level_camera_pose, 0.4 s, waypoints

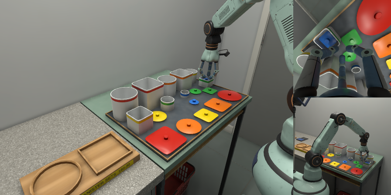R 331 389 960, 3 100 4, -42 5 -91, 22, tips 0 -19 147, 17 10 146, -17 10 147. Base. Camera 1393, -1 48 88, 100 3 0
R583597490503600504458505409022t500500500i500500500m500500500 B500500500

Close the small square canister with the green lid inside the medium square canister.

R581604482500600501441501419022i499500500
